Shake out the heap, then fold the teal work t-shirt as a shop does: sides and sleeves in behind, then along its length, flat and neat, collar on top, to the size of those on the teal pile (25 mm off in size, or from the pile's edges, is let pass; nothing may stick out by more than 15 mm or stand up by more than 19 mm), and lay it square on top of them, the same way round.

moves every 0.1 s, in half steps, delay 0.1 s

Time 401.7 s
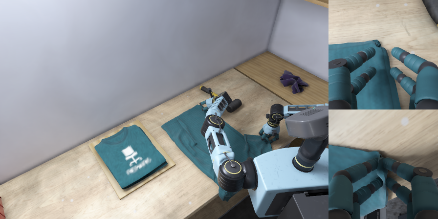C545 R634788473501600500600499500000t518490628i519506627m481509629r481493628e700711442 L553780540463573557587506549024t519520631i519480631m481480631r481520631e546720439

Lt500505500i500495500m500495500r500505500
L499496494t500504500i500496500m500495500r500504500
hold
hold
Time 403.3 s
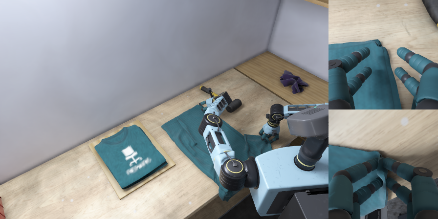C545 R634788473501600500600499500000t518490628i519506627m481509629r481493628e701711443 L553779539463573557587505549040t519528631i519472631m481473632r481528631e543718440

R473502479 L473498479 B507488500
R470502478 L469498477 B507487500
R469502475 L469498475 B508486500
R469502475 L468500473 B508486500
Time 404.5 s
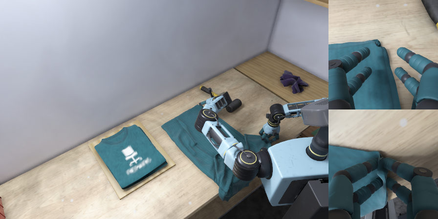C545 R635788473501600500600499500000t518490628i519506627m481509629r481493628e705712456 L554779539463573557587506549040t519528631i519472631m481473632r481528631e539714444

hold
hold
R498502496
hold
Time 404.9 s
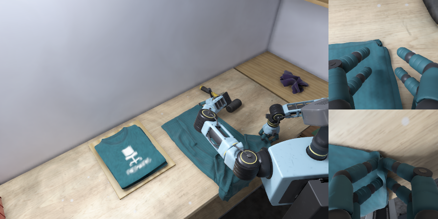C545 R634788473501600500600499500000t518490628i519506627m481509629r481493628e705712457 L553779539463573557587505549040t519528631i519472631m481473632r481528631e538714444

hold
R502500499
hold
L500498500500498500500
L501500502497494499500m500499500
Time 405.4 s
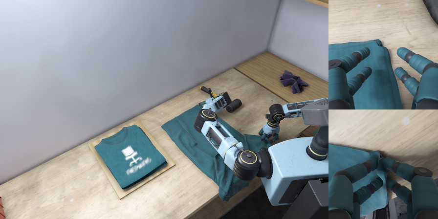C545 R634788473501600499600499500000t518490628i519506627m481509629r481493628e705712457 L553779539463573557587506550040t519528631i519472631m481473632r481528631e538714444

L503502505493488499500
L503504507491484500500
L503504507491482500500
L503504507491482500500i500499500r500501500
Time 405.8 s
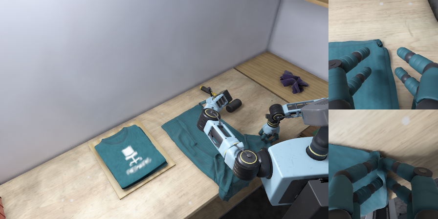C545 R634788473501600499600499500000t518490628i519506627m481509629r481493628e705712457 L553780540460576551583507555040t519528631i519472631m481472632r481528631e542715445

L502502510490482498500
L504502509488480499500t500501500m500499500
L504504509488480499500
L505504506491482500500
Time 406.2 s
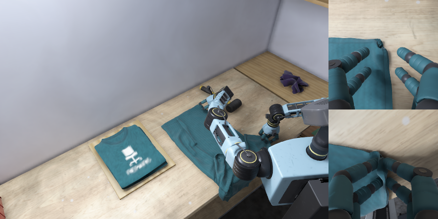C545 R634788473501600499600499500000t518490628i519506627m481509629r481493628e705712457 L553781542455579542577510563041t519529631i519471631m481472632r481528631e551717449

L504502505493486499500
L503502501496490500500
hold
hold
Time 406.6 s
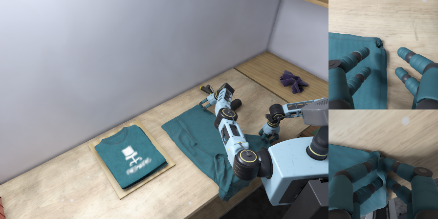C545 R634788473501600499600499500000t518490628i519506627m481509629r481493628e705712457 L554782543453581534572512569041t519529631i519471631m481471632r481528631e563720451

hold
hold
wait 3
L501498493
hold
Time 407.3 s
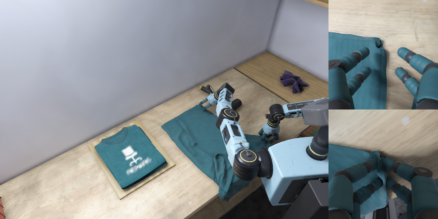C545 R634788473501600499600499500000t518490628i519506627m481509629r481493628e705712457 L554782543452581534571513569041t519529631i519471631m481471632r481528631e565721451

hold
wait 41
L497496495
L496496495501502502500
Rm500471481 L489496496503502503500
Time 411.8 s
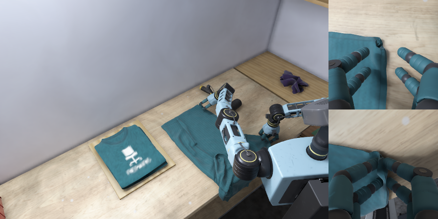C545 R634788473501600499600499500000t518490628i519506627m481509629r481493628e705712457 L554782543452581534571513569041t519529631i519471631m481471632r481528631e565721451

L486498498507504506500
L484498499507504506500
L485498500507504506500
L487498501507504506500
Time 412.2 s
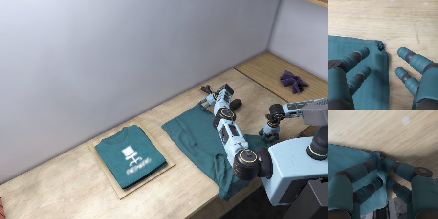C545 R634788473501600499600499500000t518490628i519506627m481509629r481493628e705712457 L552782544451579537572513568041t519529631i519471631m481471632r481528631e561720450

L492500502507504506500
L494506501
L496514500
L497516499
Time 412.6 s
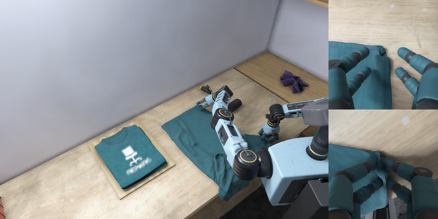C545 R634788473501600499600499500000t518490628i519506627m481509629r481493628e705712457 L550782545449576541573512567041t519529631i519471631m481471632r481528631e559720450

L499514498
L499508498
Rr500525484
Lr500501500
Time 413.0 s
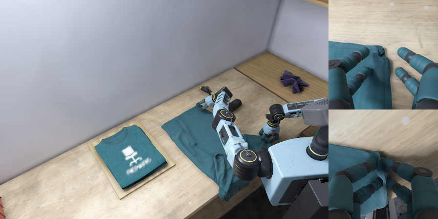C545 R634788473501600499600499500000t518490628i519506627m481509629r481493628e705712457 L549784545449576541573512567041t519529631i519471631m481471632r481528631e561722450

hold
Lr500502500
hold
Lt500499500r500502501
hold
Li500501500m500502499r500501501
L497502495t500496499i500507498m500508498r500494499
Lt500491498i500515496m500515496r500487497
Lt500484495i500524492m500524492r500476492
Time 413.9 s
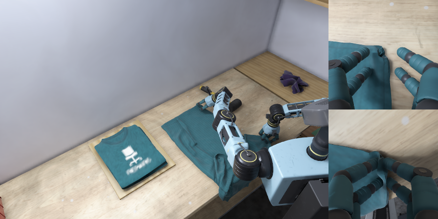C545 R634788473501600499600499500000t518490628i519506627m481509629r481493628e705712457 L550784545450576542573512567038t519528631i519473631m481473631r481527631e561722450

R499500498 L497502493t500486496i500521493m500522493r500478493
Lt500488497i500517494m500517494r500482494
L497498495t500507504i500490505m500490505r500509505
Ri500475484 Li500484507m500484506r500515506
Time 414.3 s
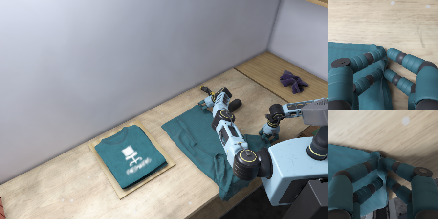C545 R634788473501600499600499500000t518490628i519506627m481509629r481493628e705712457 L549785545449576541573512567000t519511626i519496624m481493626r481509626e560722450

L497498495t500507504i500486507m500484506r500515506
Li500493503m500493503r500507503
Lm500499500r500504501
L498502496t500496499i500507498m500510497r500494499
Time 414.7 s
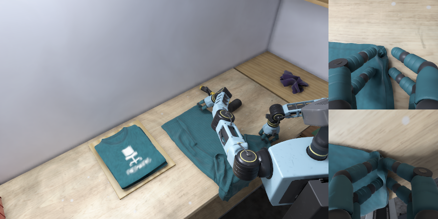C545 R634788472501600499600499500000t518490628i519506627m481509629r481493628e705712457 L549785545449576541573512567021t519519631i519482631m481478632r481517630e560722450

Lt500492497i500514495m500517494r500487496
L497502495t500488495i500520492m500521492r500481493
Lt500489496m500516494
Lt500505503i500491504m500492504r500508504
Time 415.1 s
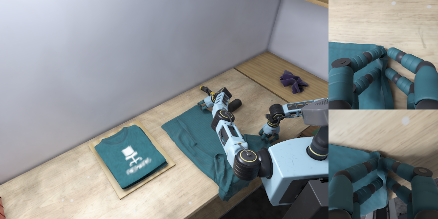C545 R634788473501600499600499500000t518490628i519506627m481509629r481493628e705712457 L548785545449576541573512567002t519512629i519493627m481492628r481508628e559722450

Lm500490504r500510503
Lm500488504r500511504
Lm500495502r500511503
Lm500499500r500510503
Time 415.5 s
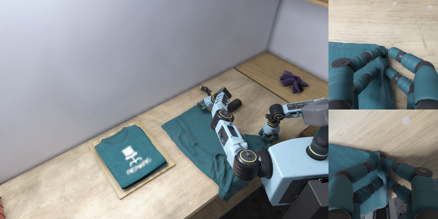C545 R634788473501600499600499500000t518490628i519506627m481509629r481493628e705712457 L548785545449576541573512567013t519516631i519486630m481484631r481513630e559722450

Lm500502499
Lr500509502
hold
Lr500509503
hold
hold
Lr500509502
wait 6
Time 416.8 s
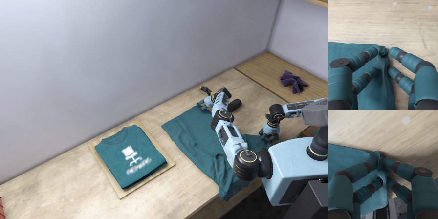C545 R634788472501600499600499500000t518490628i519506627m481509629r481493627e705712457 L548785544449576541573512567016t519516631i519484631m481484631r481516631e559722450

hold
hold
hold
hold
Lr500508503
hold
hold
hold
hold
Lr500508502
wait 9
Lr500508501
hold
hold
hold
hold
hold
Lr500507502
Lt500499500m500501500r500504502
Lr500502501
Lt500497499i500502500m500503500r500500501
Lt500496499i500505499m500504499r500497499
L499502494t500492497i500511496m500510497r500491497
L497502495500498500500t500488494i500519491m500517492r500482492
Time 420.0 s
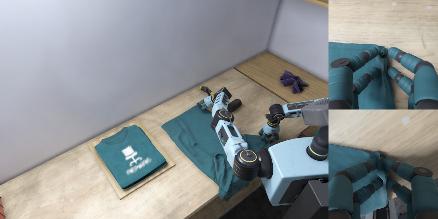C545 R634788473501600499600499500000t518490628i519506627m481509629r481493627e705712457 L548785545449576541573512567012t519514631i519486631m481486631r481515631e559722450

L497502493t500485493i500522488m500521489r500478489
Lt500486493i500520488m500521488r500478488
L499498494t500484492i500523485m500526484r500473484
Li500524484m500526483r500473483
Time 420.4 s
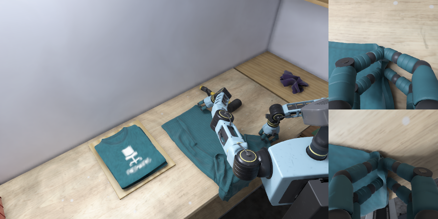C545 R634788473501600499600499500000t518490628i519506627m481509629r481493627e705712457 L548785544449576541573512568000t519506628i519496627m481493628r481509628e559722450

Li500524485
Li500523486m500526484r500474484
Lt500502503i500497504m500494503r500506503
hold
Lt500500503i500499503
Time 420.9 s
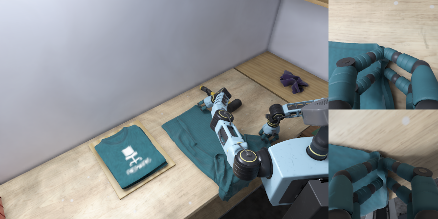C545 R634788473501600499600499500000t518490628i519506627m481509629r481493627e705712457 L548785544449576541573512568000t519507630i519495629m481491629r481509629e558722450

Lt500497501i500503501
Lt500495500i500504500
Lt499494499i500505500
Lt499493499i500506499
Lt500491496i500513494m500511496r500492497
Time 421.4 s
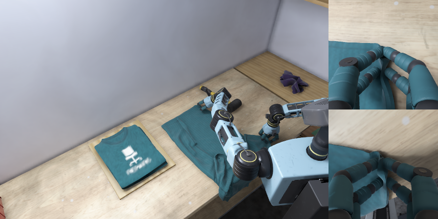C545 R634788473501600499600499500000t518490628i519506627m481509629r481493627e705712457 L548785544449576541573512568000t519506632i519493632m481487631r481510630e558722450

Lt500483490i500526484m500524488r500480490
Lt500476484i500536473m500534479r500469481
Lt500476484i500537472m500532479r500470480
Li500536473
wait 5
L498500496
hold
hold
hold
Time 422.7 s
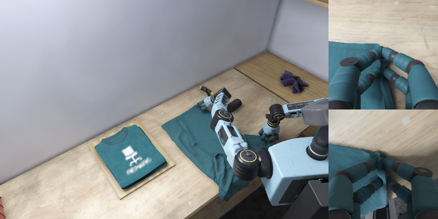C545 R634788473501600499600499500000t518490628i519506627m481509629r481493627e705712457 L548785544449576541573512568000t519504631i519494632m481492630r481507629e558722450

hold
L501498497
R502498499
R502496499 L500496496
R501494497 L500494496
R498488496 L500490496
R498484496 L497488495502500499500
R498480496501498502500 L497488495
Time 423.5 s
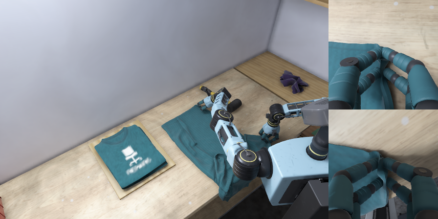C545 R634788473501600499600499500000t518490628i519506627m481509629r481493627e705711457 L548785544449576541573512568000t519504631i519494632m481492630r481507629e558721450

R497476495 L497488493
R497474493 L499486494
R497472493500498500500 L497484493500502500500
R497468493500496500500 L497484493502504499500
